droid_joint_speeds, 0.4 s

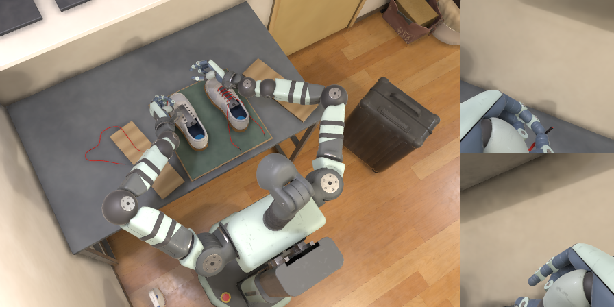R joints 102 45 70 100 -5 20 -12, 644 -57 1037, 34 90 -28, 93 -28 22, 9, tips 13 24 105, 13 54 105, 5 37 63, -8 34 56. L joints 133 33 49 115 26 34 41, 601 64 1036, 49 -77 -41, -83 -56 4, 0, tips 14 -33 91, 16 -43 92, 5 -37 56, -8 -35 50. Torso joints 639. Base. Camera -30 280 2260, 27 -23 -94, -51 -86 6

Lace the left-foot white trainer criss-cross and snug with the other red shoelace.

[-0.28, -0.35, 0.18, -0.02, -0.39, 0.62, 0.25, 0.89, 0.000, 0.000, 0.000, 0.000, 0.000, 0.000, 0.000, 0.000, 0.000, 0.000, 0.000, 0.000, -0.39, 0.11, 0.03, -0.48, -1.06, -0.06, -0.56, 1.00, 0.003, -0.006, -0.005, 0.000, 0.003, -0.001, 0.000, -0.002, -0.006, 0.000, -0.002, -0.005, -0.006, 0.000, 0.000, 0.000]
